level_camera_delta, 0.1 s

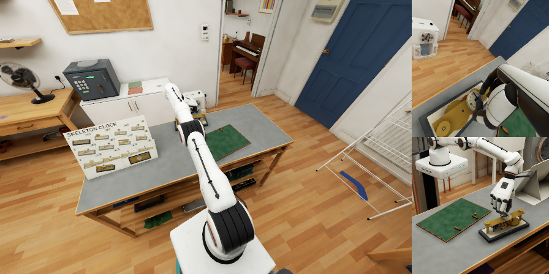R -132 674 909, 0 100 0, 75 0 66, 7, tips 24 46 155, 25 87 157, 9 62 105, -14 57 94, -30 56 84. Camera 783, 0 72 70, 100 0 0

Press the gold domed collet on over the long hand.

R500488500500500500504t501497499i500503499m500500501r500500500l500500500
